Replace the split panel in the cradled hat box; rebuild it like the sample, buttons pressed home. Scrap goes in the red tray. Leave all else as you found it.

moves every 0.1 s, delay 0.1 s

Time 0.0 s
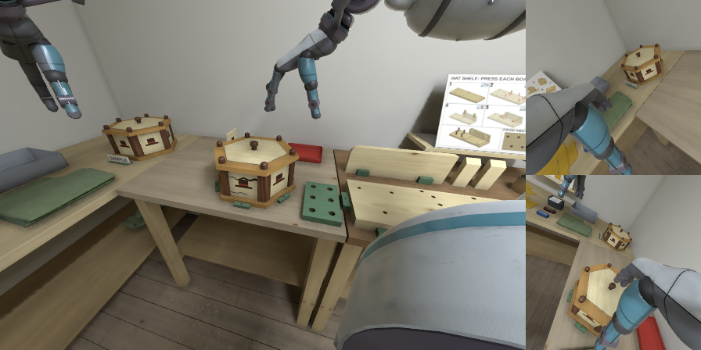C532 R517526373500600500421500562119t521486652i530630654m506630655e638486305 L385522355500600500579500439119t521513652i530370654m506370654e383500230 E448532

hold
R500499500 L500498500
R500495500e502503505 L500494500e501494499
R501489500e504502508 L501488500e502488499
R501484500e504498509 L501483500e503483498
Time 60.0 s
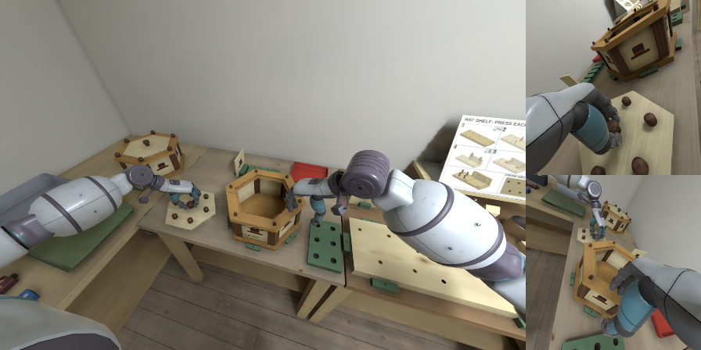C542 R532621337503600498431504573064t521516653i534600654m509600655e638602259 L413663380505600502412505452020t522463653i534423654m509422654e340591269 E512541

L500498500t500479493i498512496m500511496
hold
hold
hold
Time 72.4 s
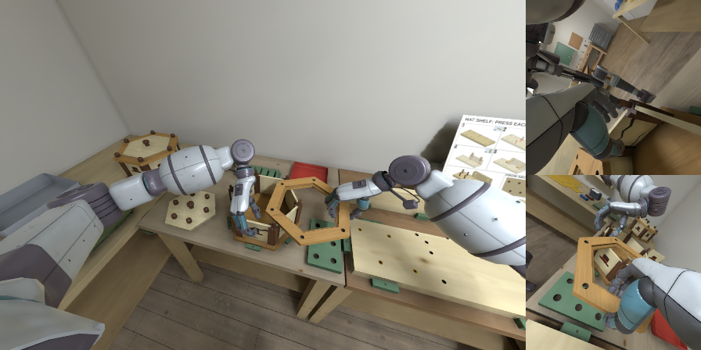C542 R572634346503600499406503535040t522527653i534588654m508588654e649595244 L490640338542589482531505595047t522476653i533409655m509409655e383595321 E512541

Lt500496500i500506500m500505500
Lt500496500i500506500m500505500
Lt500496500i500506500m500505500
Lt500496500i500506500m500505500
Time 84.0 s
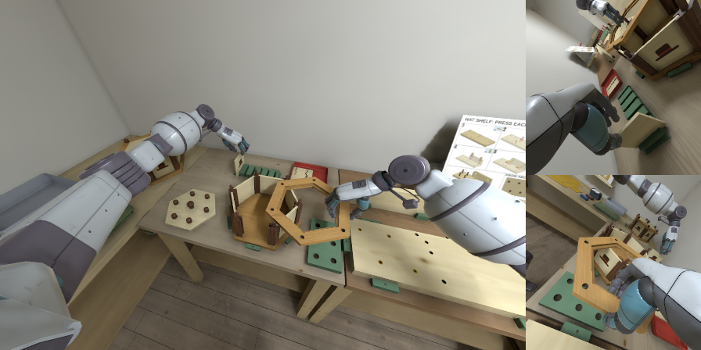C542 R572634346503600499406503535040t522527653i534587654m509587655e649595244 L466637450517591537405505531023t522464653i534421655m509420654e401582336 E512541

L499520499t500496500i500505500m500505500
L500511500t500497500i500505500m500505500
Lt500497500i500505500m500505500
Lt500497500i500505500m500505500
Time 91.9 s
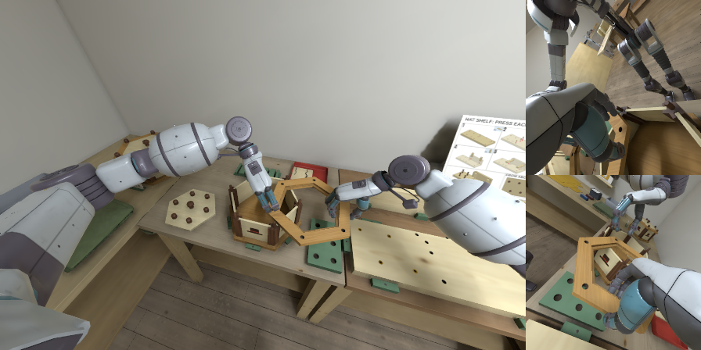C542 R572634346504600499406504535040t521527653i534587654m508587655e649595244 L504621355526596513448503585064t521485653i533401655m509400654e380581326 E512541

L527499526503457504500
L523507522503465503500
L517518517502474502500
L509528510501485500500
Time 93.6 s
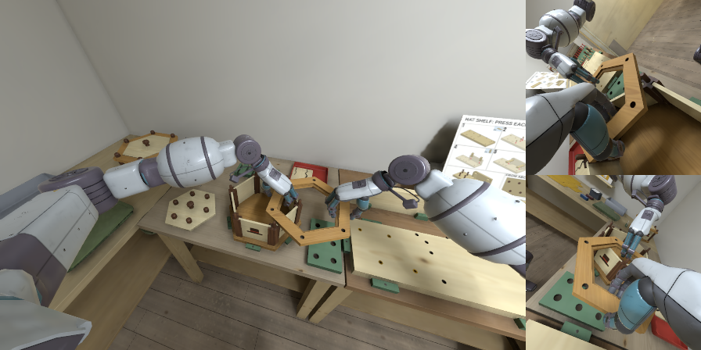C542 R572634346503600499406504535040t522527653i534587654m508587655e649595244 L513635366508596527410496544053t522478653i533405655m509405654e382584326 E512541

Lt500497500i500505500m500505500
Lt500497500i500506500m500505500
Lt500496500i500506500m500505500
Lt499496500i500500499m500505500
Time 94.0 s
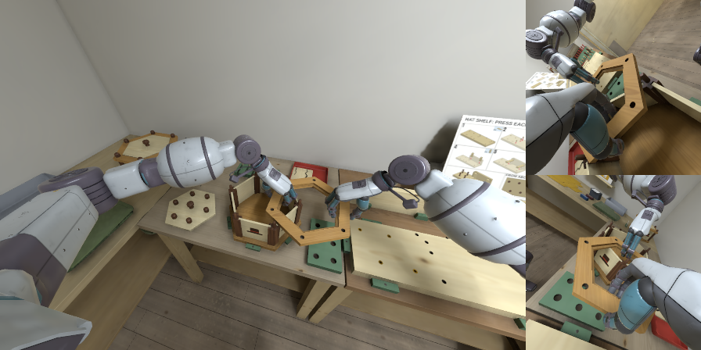C542 R572634346503600499406504535040t522527653i534587654m508587655e649595244 L513635366509596527410496544044t522475653i534410655m509411654e382584326 E512541

Lt500501500m500505500
Lt500493499i500506499m500503499
R500498500 L500499500t501485497i499511499m499506498
R500491500 L499492500t501478495i499514498m499509496
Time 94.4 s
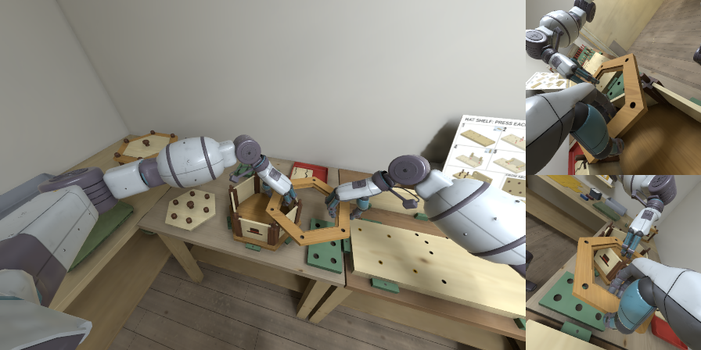C542 R572634346503600499406504535040t522527653i534587654m508587655e649595244 L513635366509596527410496544042t522474653i534411655m509413655e382584326 E512541

R500483500 L499483500
R499476499e503489504 L499475501t501479495i499513497m500510497
R495476498500502500500e503489505 L495474502500502500500
R477481497500506500500 L481480510500506500500
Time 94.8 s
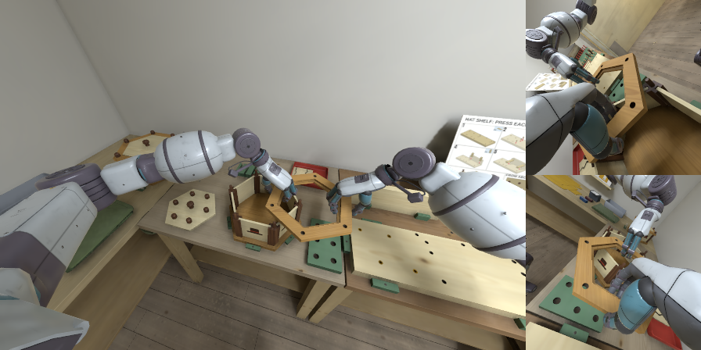C542 R571625346503600499407503536040t522527653i534587654m508587655e650591246 L512626366509596527411496545040t522473653i534411655m509413654e382581327 E512541

R457490495499511499500 L465491518500511500500
R442495496499514499500 L454496525500515500500
R436496497500516499500 L450498527500516500500e486492492
R435499499500516499500 L452500531499516500500e492492496
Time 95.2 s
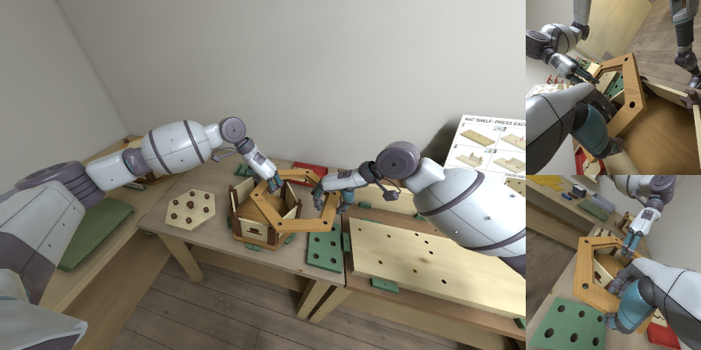C542 R549622344504600498415504553040t521527653i534587654m508587655e645595254 L496624375514596525421496561040t522473653i534411655m509413654e376578323 E512541

R438500502500516500500 L456500533499516500500e498494501
R446502506500514500500 L463502532500515501500e504496505
R455504508500512500500 L470503529501512501500e507497507
R470503507501508500500 L481503521501508501500
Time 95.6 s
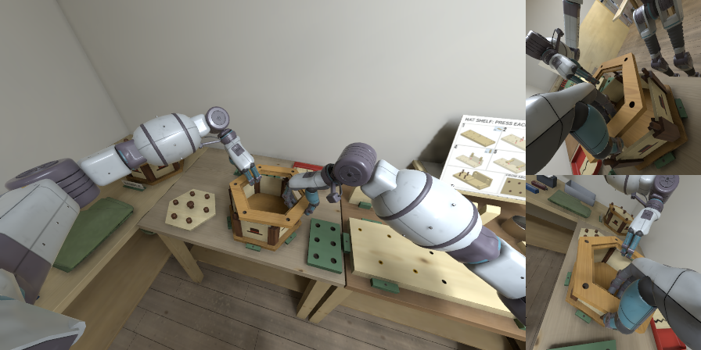C542 R526623346503600497428504570040t521527653i534587654m508587655e632603269 L480624388520596521435497576040t522473653i534411655m509413654e376576324 E512541

R483506502500504500500t502527493i498486497m500486496 L489506511500504502500
R494505499500502500500 L496505504
R499504499 L499502501
L500501500
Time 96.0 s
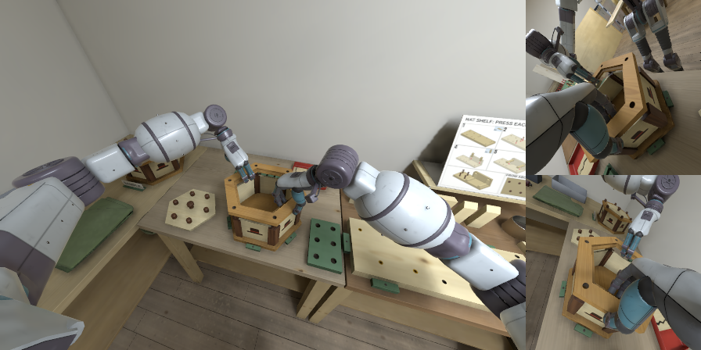C542 R521625348503600497432504573040t522527653i534588654m509588655e628605271 L477626391520596520438497579040t522473653i534411655m509413654e377577325 E512541

hold
L500500501500500500500
hold
R502501499 L500501500
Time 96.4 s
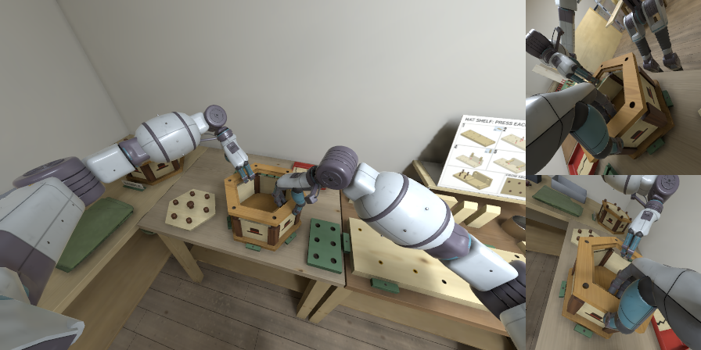C542 R521625348503600497431504573040t522527653i534588655m509588655e628605271 L477626391520596520438497579040t522473653i534411655m509413654e377577325 E512541

R502505499500499499500 L500504499501500500500
R502509498501499498500 L500507498502500499500
R502510499 L500509499
R501509499 L500508500
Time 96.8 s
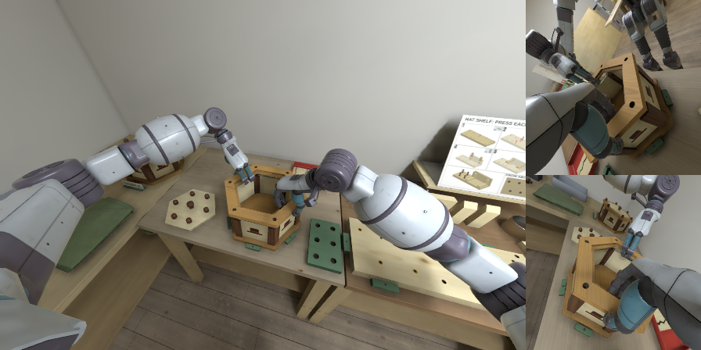C542 R521628347504600499431504572040t522527653i534588655m509588655e628606270 L477629391521595521438496579040t522473653i534411655m509413654e376578324 E512541

R502511500 L500510500
R502513499 L500512500
R502514499 L500513500
R501512499 L500512500
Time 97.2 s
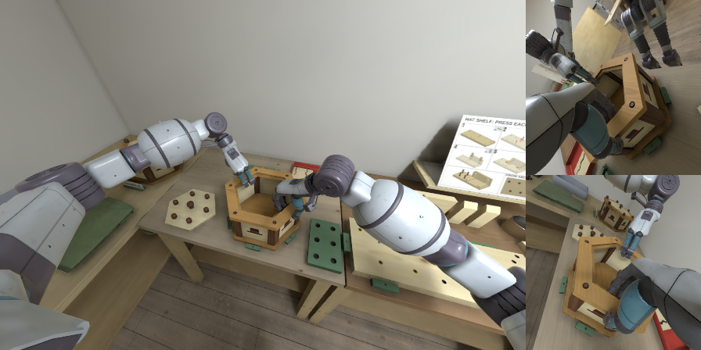C542 R521632347504600499431504572040t522527653i534588655m509588655e628608268 L477634391521595521438497579040t522473653i534411655m509413654e377580324 E512541

R501508499 L500508500
R501504499
hold
hold
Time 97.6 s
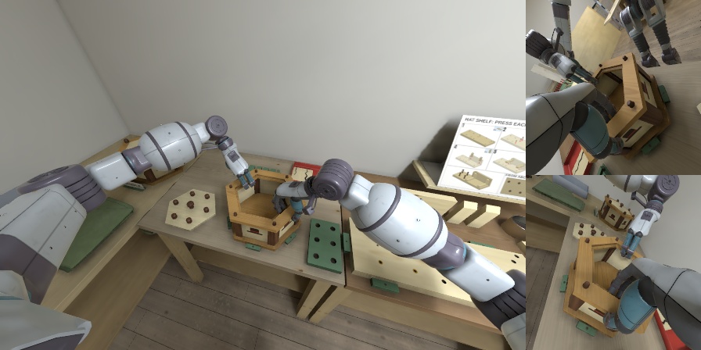C542 R521634348504600499431504572042t522526653i534589655m509589655e628609268 L477635391521595521438496579043t522474653i534410655m509412654e377581324 E512541

Rt501513498i499493499m500493498 Lt501490498i499507499m500505498
R501501500t499500500i500499500m500499500 Lt500500501i500500501m500501500
Rt500499500i500501500m500501500 L500500501t500501500i500499500m500499500
hold
Rt500500499i500501500m500501500 Lt500501499i500500499m500499500
R501500500500500500500t500499500 Li500500499
Rt500495500i500504500m500505500 Lt500505500i500496500m500496500
R501499500t500492500i500509499m500509499 L501498499t500507501i499493500m500491500
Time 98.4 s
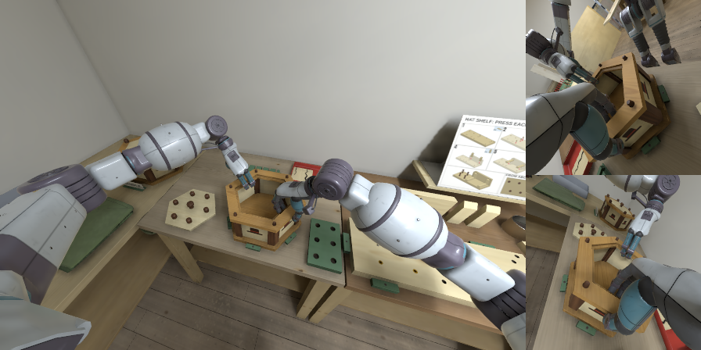C542 R521634347504600499431504572047t522524653i534591655m509591656e628609268 L477635391521595521438496579047t522476653i534408655m509409655e377581324 E512541

R500492500t500494500 L501491499i499493500
R500482500t500497500i500503500m500503499 L500482500500499500500t500503500i500497500m500496500e497490501
R500474499 L496471500500497500500e494485500
R503471496m500499500 L490467498499494500500i500501500m500501500e488485496
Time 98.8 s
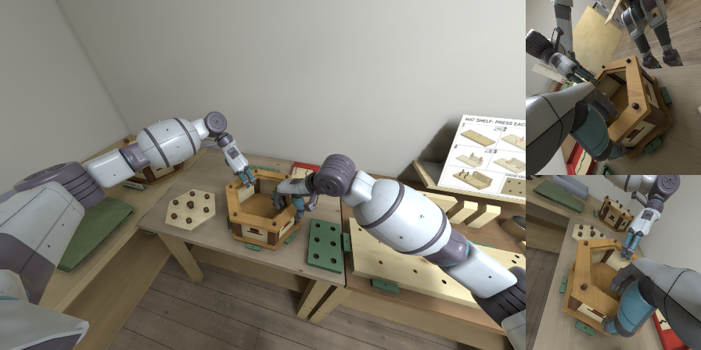C542 R522628347504600499431504572059t521518653i534598654m509598654e628606270 L477628391520595522437496577059t522481653i534402655m509402655e376577324 E512541

R514477485 L473477494495484499500i500501500e472488482
R524486475499500501500 L456490492493473499500
R525491474 L446496490492467499500
R518495479499501501500 L445496489492466498500
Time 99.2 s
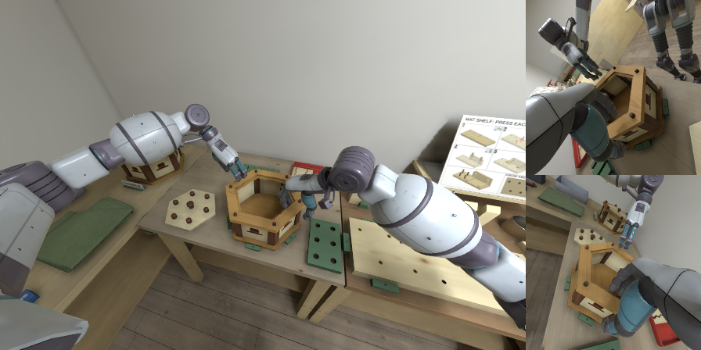C542 R529620339503600499431503572059t522518653i534597655m509598655e636602263 L461622389514597520414502552058t522481653i534402655m509402655e360573312 E512541

R510499488t500501500 L445499491491466498500
R504500497499500500500 L445500493491466499500e459477453
L445501493492466499500
L445502492492466499500
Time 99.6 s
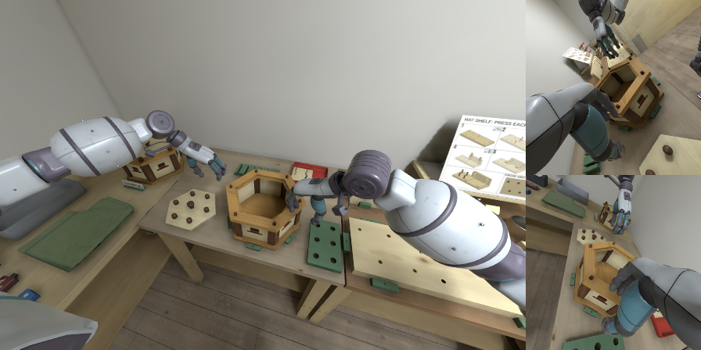C542 R532620336502600498431503573058t522519653i534597655m509598655e639601259 L437622385507599512400507503058t522481653i534402655m509402655e343564292 E512541

L446511491492467499500
L449523491493469499500
L460541493494475499500
R500501501 L473554496496483499500
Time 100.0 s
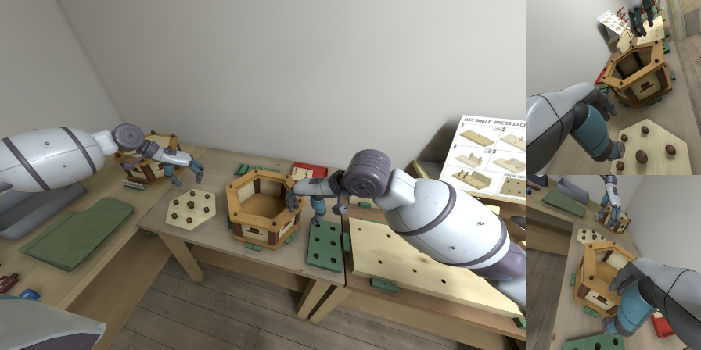C542 R532620337502600498431503573058t522519653i534597655m509598655e639601260 L416631382505600504409506459058t522481653i534403655m509403655e333557277 E512541

L487558499498492500500
L496551501
L500536501
L501521500
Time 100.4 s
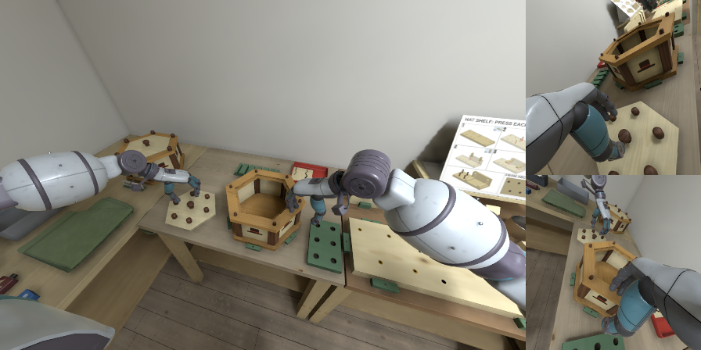C542 R532620336502600497431504573058t522519653i534597655m509598655e639601259 L413652381505600502412505452058t522481653i534403655m509403655e334562277 E512541

L500510499
L501505499e500498501
L500502500
hold
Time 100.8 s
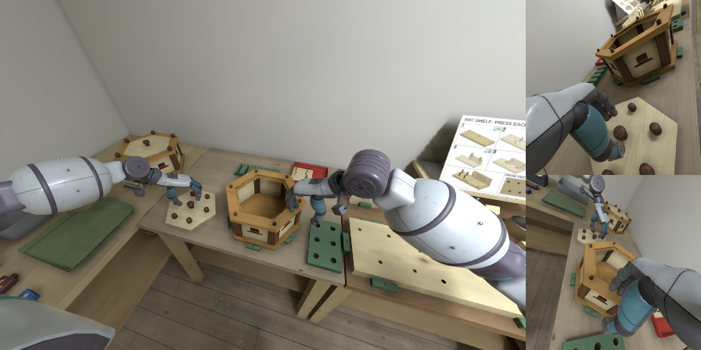C542 R532620336503600497431504573058t522519653i534597655m509598655e639601260 L413655381504600503412505452058t522481653i534403655m509403655e335562278 E512541

hold
hold
Rt500501500i500498500m500498500 L501507499t500499500i500502500m500502500
R500499500t500505500i500495500m500495500 L501514499t500495500i500505500m500505500
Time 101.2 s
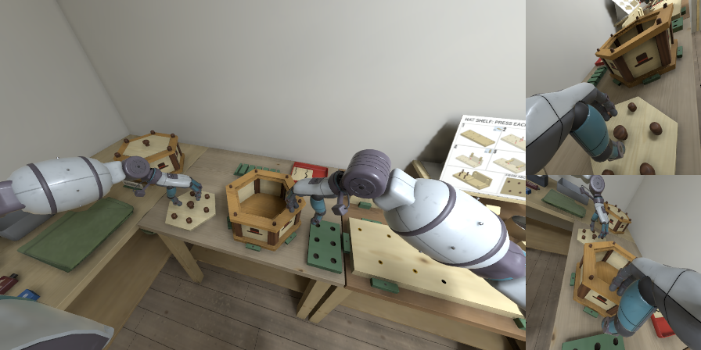C542 R532620336502600498431504573058t522519653i534597655m509597655e639601260 L413656381504600502412505452058t522481653i534403655m509403655e335562279 E512541

Rt500508500i500492500m500492500 L501517500500499500500i500505500m500505500
Rt500511500i500490500m500490500 L500514501t500496500i500505500m500506500
Rt500510500i500495500m500495500 L500509500t500497500i500505500m500506500
Rt500502500i500495500m500495500 Lt500497500i500505500m500506500
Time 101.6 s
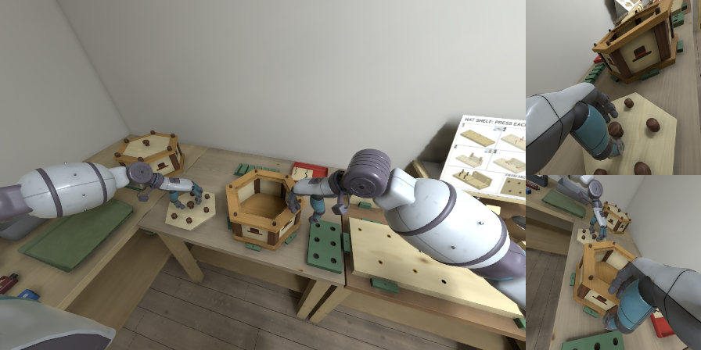C542 R532620336502600497431504573037t522529653i534587655m509587655e639601260 L413662380504600502413505452046t522476653i534409655m509410655e336565279 E512541

Rt500502500i500496500m500496500 Lt500497500i500505500m500506500
Rt500499500i500499500m500499500 Lt500496500i500505500m500506500
Rt500509499i499496499m500496499 Li500505500m500506500
Rt500501500i500499500m500499500 Lt499496500i500505500m500506500
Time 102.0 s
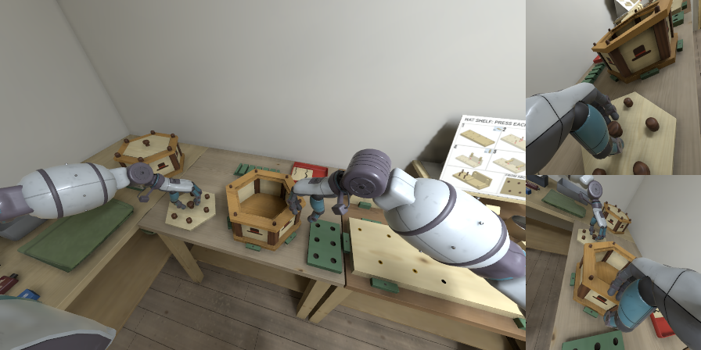C542 R532620336502600497431504573032t522532653i534584654m509584654e639601260 L413662381504600503413505452035t522472653i534416655m509418655e336565279 E512541

Rt500503500i500497500m500498500 Lt499496500i500506500m500506500
Rt500498500i500501500m500501500 Lt500496500i500506500m500506500
Rt500499500 Lt500496500i500506500m500501500
Ri500501500 Lt500499500i500506500
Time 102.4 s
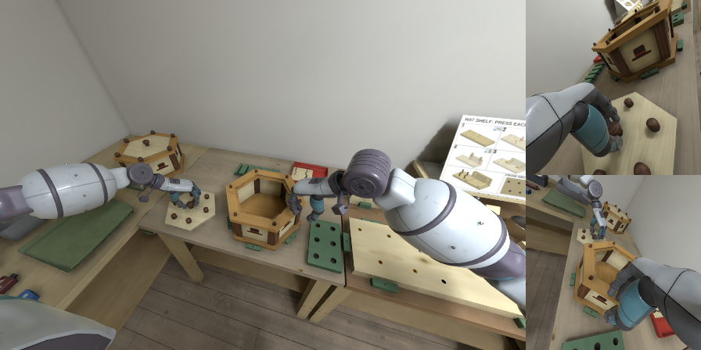C542 R532620336502600497431504573030t522533653i533583654m509583654e639601260 L413662381504600503413505452026t521469653i534422655m509423655e336565279 E512541

Lt500495499i499502499m500504498
Lt501486497i499506498m499508497
hold
Lt502485496i499507497m499507497
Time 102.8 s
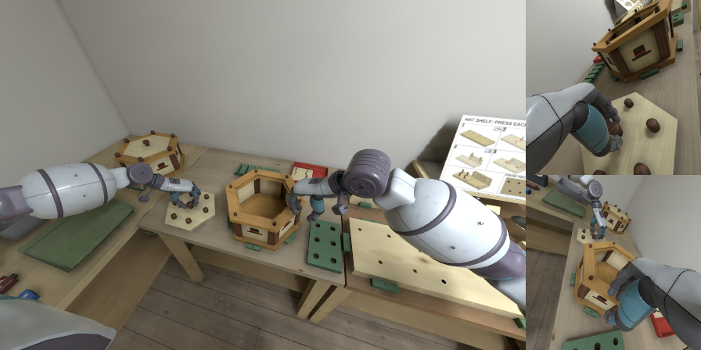C542 R532620336502600497431504573030t522533653i534583654m509584654e639601260 L413662381504600502413505452023t521467653i534423655m509425654e336565279 E512541

Lt502484496m500507497
L500499500t502483496i498509497m500509497
L500491500
L500481500
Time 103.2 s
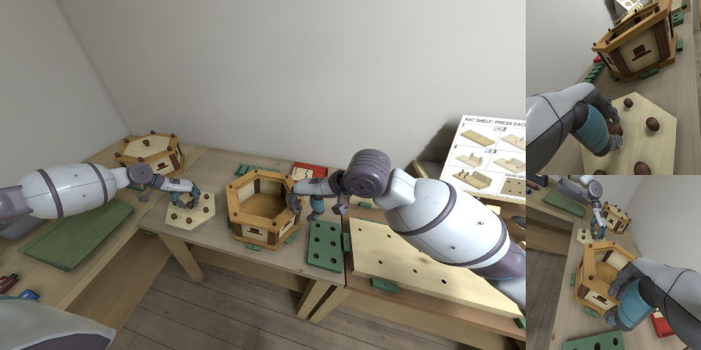C542 R532620336502600497431504573030t522533653i534583654m509584654e639601260 L413661380504600502413505452022t522467653i534423654m509425654e335564279 E512541

L500467500t501481495i498510497
L500456499t501480495m499510496
L500444499t501477494i498511497m499511496
L501438500t502476493i498512496m499511495
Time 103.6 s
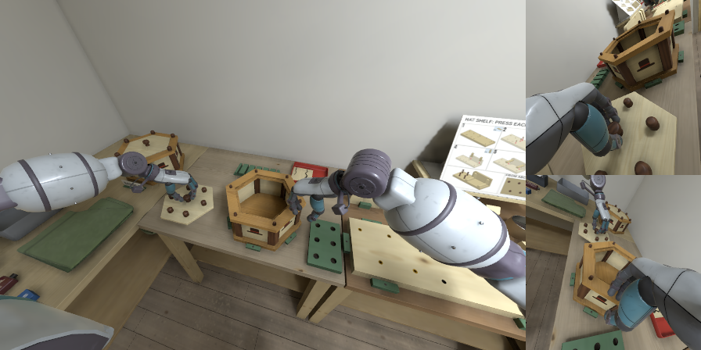C542 R532620336502600497431504573030t522533653i534583654m509584654e639601260 L413643380504600503413505452022t522467653i534424655m508426655e333558276 E512541

L503436500m500511495
L508440499
L525454497
L545470494
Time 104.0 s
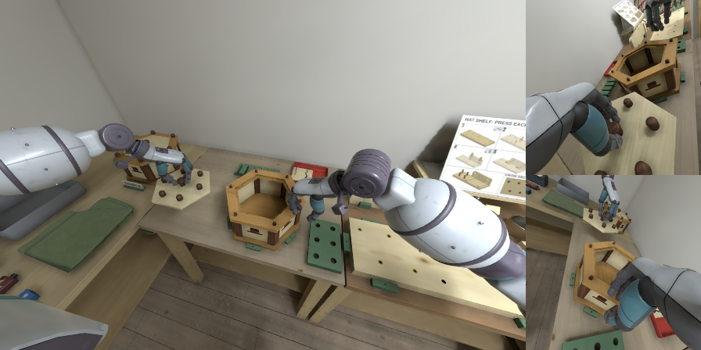C542 R532620336503600497431504573030t522533653i534583654m509584654e639601260 L417619380504600503413505452022t522467653i534424654m509426655e332553274 E512541

L559486492e509509521
L563495493e513511527
L564499493
L564500492
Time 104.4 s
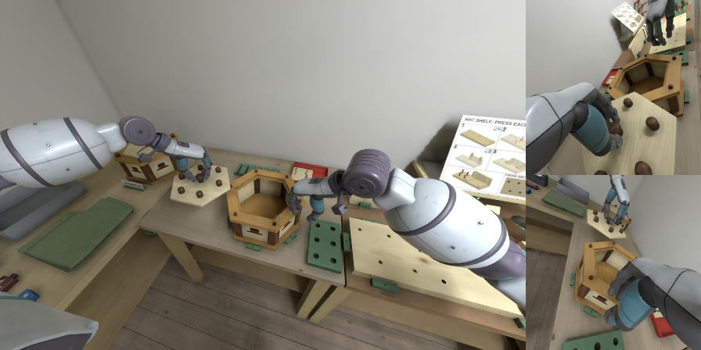C542 R532620336503600497431504573030t522533653i534583654m509584654e639601260 L443616376504600502413505452022t522467653i534424654m509426655e337558285 E512541

L563499491
L563499491
L563499492500499499500e528517537
L564500491e531516538
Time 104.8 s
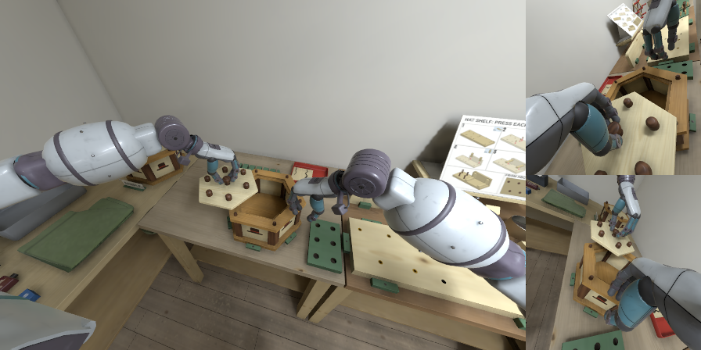C542 R532620336503600497431504573030t522533653i534583654m509584654e639601260 L470616373504600502413505451022t522467653i534424654m509426655e348567300 E512541

L563499492e534516538
L560499492
L548504493501500500500
L534510495
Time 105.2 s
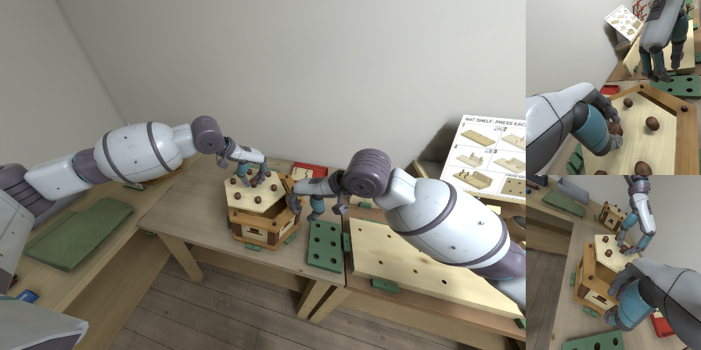C542 R532620336503600497431504573030t522533653i534583654m509584654e639601260 L494616369504600502413505451022t522467653i534424654m509426655e363573314 E512541

L517513497t501476493
L505512499
L499508500
L499504500
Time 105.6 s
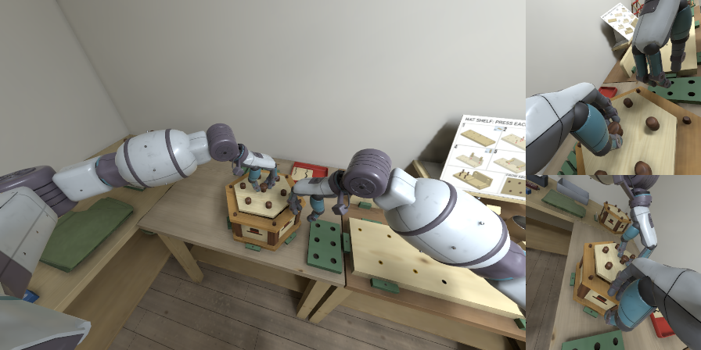C542 R532620336503600497431504573030t522533653i534583654m509584654e639601260 L499621368504600503413505451022t521467653i534424654m509426655e366577316 E512541

hold
hold
hold
hold
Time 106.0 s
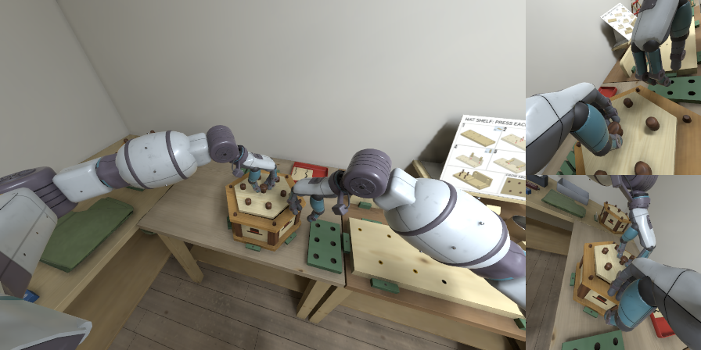C542 R532620336502600497431504573030t522533653i534583654m509584654e639601260 L499622368504600503413505451022t521467653i534424654m509426655e366577316 E512541

L500503501500501500500
L501507501501502501500
L502510501
L501509501
L500505500
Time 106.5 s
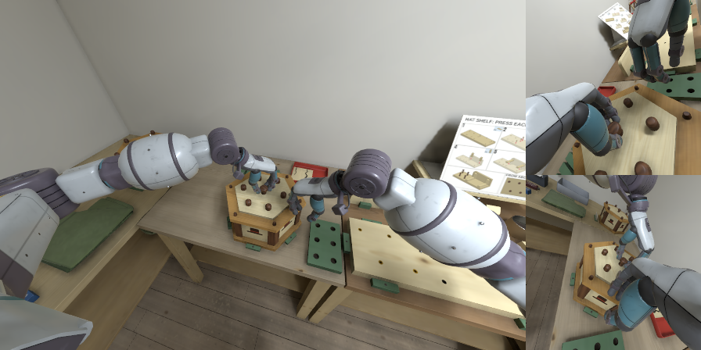C542 R532620336502600497431504573030t522533653i534583654m509584654e639601260 L499625369504600503412505453022t521467653i534424654m509426655e367579316 E512541

hold
hold
L500500500
L500501500t500482495i499509497m500508496
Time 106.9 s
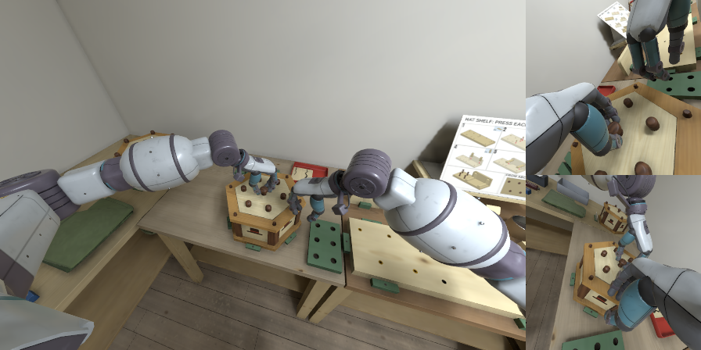C542 R532620336502600497431504573030t522533653i534583654m509584654e639601260 L499626369504600504412505453022t521467653i534424654m509426655e367579316 E512541

L500500500t500494499i500503499m500503499
Lt500501500i500499500m500499500
hold
L500500500t500501500i499499500
Lm500499500
R498499501500499500500 L500499500t500503500i500497500m500497500
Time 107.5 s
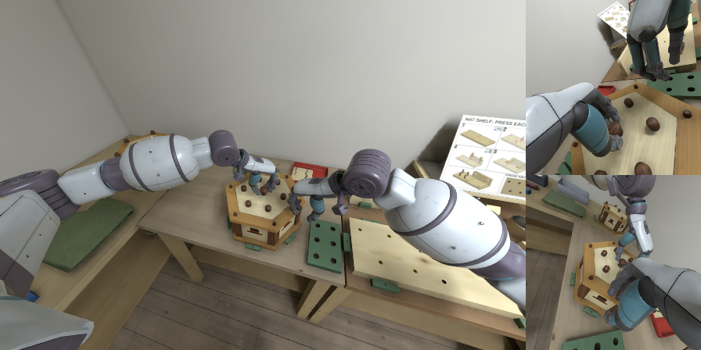C542 R532620336502600497431504573030t522533653i534583654m509584654e639601260 L499626369504600503412505452026t521469653i534422655m509424655e367579316 E512541

R491499504500491501500 Lt500506500i500491500m500491500
R481499509501482502500 Lt500507500i500489500m500487500
R473499514501474502500 Lt500503500i500493500m500491500
R466499517501469503500 L500499501t500499500i500498500
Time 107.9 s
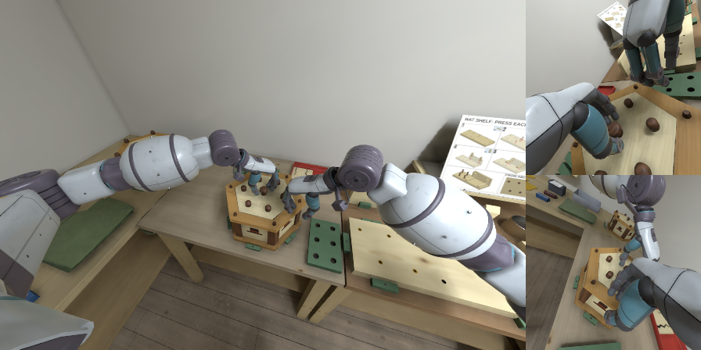C542 R525619340501600499416502555030t522533653i534583654m509584654e634601267 L499626369503600504412505453043t521475653i534411655m509412655e367579317 E512541

R464498519501466503500 L499491501
R464499518501466503500 L499484502t500498500
R468497516501469503500 L496481510500504499500
R472499513501474503500 L493484521499509499500t500499500e502488505
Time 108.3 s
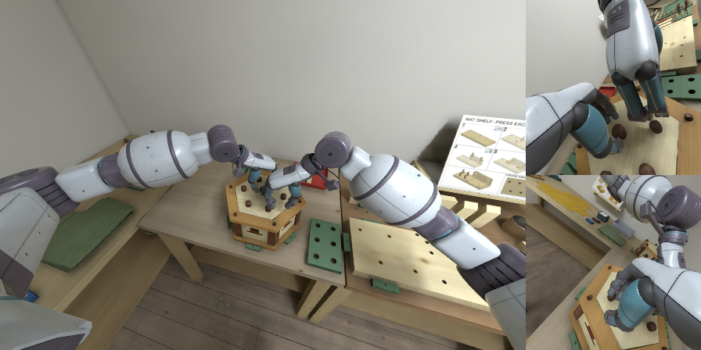C542 R510619347497600500400497509030t522533653i534583654m509584654e621601283 L499620371504600503411505454041t522473653i534412655m509411655e367577317 E512541

R480502510501482502500 L490492536499514500500e507490509
R489504506500489501500 L489500545499516500500
R496506503500495501500 L491507536499513500500
R500504501 L495506522500508499500
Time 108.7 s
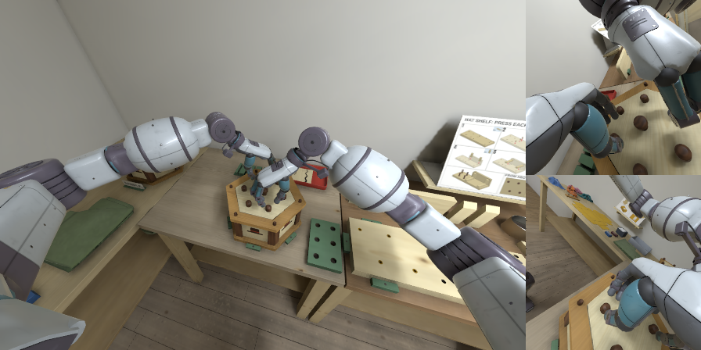C542 R504620350495600499401495490030t522533653i534583654m509584654e614602289 L495620386505600501404505473041t522473653i534412655m509411655e371575321 E512541

L499504508
L500503501
L499502499
hold
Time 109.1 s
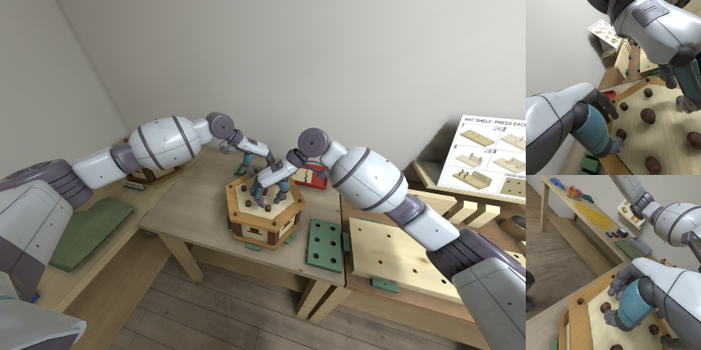C542 R504620350495600500401495490030t522533653i534583654m509584654e614602289 L494621389506600501403506476041t522472653i534412655m509411655e372576322 E512541

hold
hold
R499507500t500501500i500499500m500499500 L500507500500500501500t500498500i500502500m500502500
R498514500t500504500i500496500m500496500 L500514500t500495500i500505500m500506500
